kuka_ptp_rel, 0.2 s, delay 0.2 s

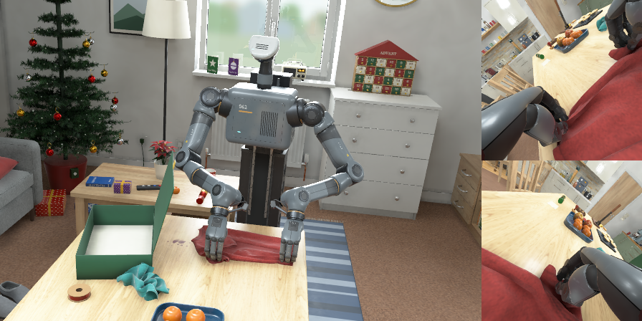R joints 35 15 -50 80 4 -64 56, 650 -3 23, 3 0 -100, 100 8 4, 0, tips 18 44 121, 24 58 125, 6 56 124, -13 52 121. L joints 9 44 -37 109 8 -60 56, 571 224 20, 4 -1 -100, -100 -8 -4, 0, tips 17 -44 120, 24 -57 125, 6 -56 124, -13 -52 121. Torso joints 664. Base. Camera 2102 381 917, -92 -21 -34, -25 97 7

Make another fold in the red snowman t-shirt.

R: PTP_REL {A1 -1.69, A2 1.03, A3 -0.25, A4 3.14, A5 -3.18, A6 0.13, A7 1.24}
L: PTP_REL {A1 -1.87, A2 -0.30, A3 0.43, A4 1.22, A5 -4.22, A6 1.09, A7 1.78}
L: SET_thumb({thumb_x 0.2, thumb_y -1.1, thumb_z -0.2})
L: SET_index({index_x -0.1, index_y 1.0, index_z -0.4})
L: SET_middle({middle_x 0.0, middle_y 1.2, middle_z -0.6})
